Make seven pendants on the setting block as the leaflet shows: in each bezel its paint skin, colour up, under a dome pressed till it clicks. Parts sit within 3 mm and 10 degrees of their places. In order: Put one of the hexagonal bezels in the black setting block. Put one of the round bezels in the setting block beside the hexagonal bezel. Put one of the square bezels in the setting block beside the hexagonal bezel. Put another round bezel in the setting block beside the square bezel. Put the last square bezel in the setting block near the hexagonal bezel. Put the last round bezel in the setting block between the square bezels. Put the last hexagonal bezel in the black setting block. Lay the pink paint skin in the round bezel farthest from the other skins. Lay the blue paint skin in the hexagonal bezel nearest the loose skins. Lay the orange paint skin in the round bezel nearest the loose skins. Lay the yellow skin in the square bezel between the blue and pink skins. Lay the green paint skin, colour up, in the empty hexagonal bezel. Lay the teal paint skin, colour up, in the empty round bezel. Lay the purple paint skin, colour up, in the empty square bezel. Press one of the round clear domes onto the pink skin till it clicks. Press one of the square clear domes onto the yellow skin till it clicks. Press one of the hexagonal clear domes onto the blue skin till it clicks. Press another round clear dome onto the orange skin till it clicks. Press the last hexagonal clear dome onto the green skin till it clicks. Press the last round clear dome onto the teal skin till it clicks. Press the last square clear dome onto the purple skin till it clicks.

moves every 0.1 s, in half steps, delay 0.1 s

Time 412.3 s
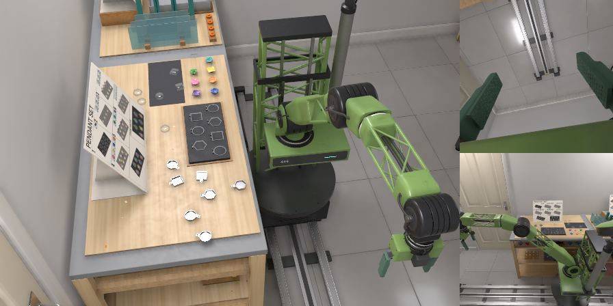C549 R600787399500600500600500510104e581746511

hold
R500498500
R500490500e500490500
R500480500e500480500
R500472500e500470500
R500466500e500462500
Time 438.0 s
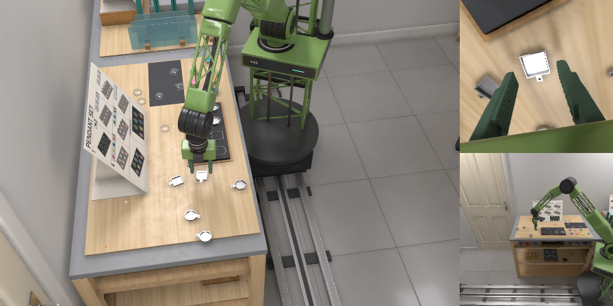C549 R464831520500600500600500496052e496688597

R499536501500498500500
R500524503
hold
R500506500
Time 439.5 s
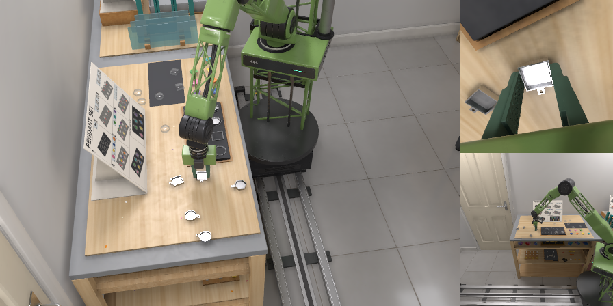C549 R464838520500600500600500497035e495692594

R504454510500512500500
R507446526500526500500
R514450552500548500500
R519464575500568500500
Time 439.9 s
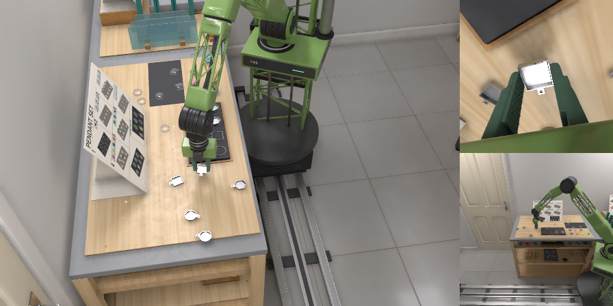C549 R465829523500600500599500486035e497686600

R524480589500576500500
R524494595501576499500
R524504595501578499500
R522508593501578499500
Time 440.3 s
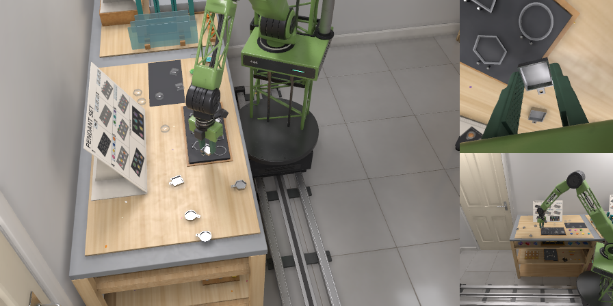C549 R470824541500600499577500436035e500675612

R524514589501576499500
R521520583501574501500
R517518563501556501500
R511512539501534499500
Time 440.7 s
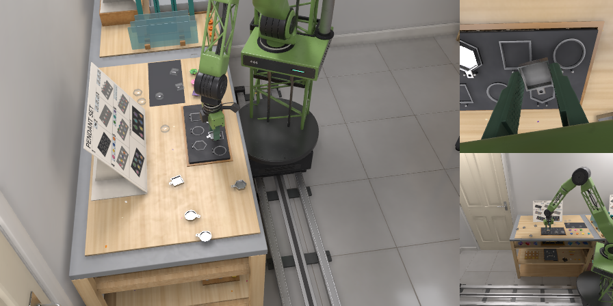C549 R476828561500600500528500404035e502668620

R505508517501516499500
hold
hold
hold
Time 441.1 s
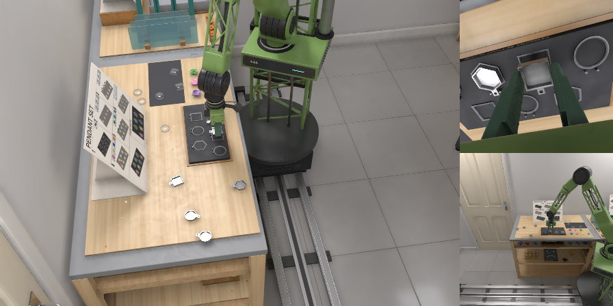C549 R478829566500600500513500401035e502667621

R500516500
R500530500500502500500
R499528499
R499516501500500500506
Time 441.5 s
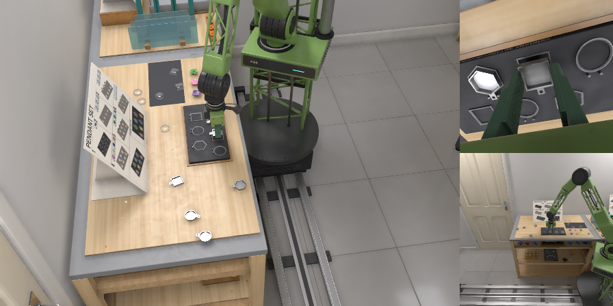C549 R478833566500600500512500401035e501669619

R500508500
R500504500
hold
hold
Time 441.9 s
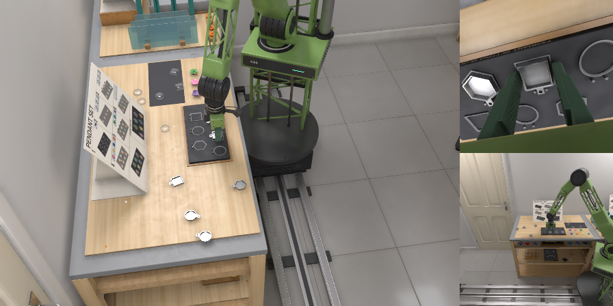C549 R478835566500600500512500401041e500671617

hold
R500486500
R500472497500498500514
R497458481500486500500
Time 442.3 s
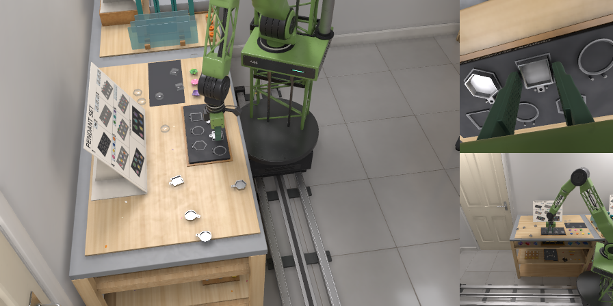C549 R478833566500600500512500401042e501670618

R492454459500468500500
R486466434500446500500
R483484418500428500500
R480496410500420500500
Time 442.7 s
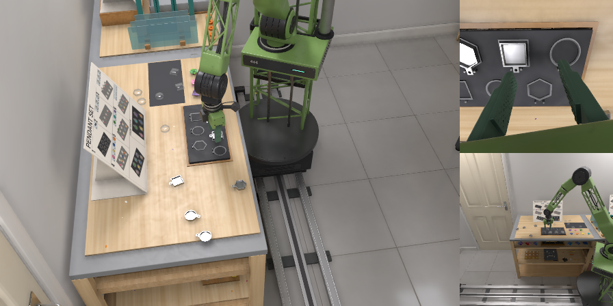C549 R475825555500600500543500410055e503668619

R482496408500420500500
R482500408500420500500
R482502408499418499500
R482500408497418500500
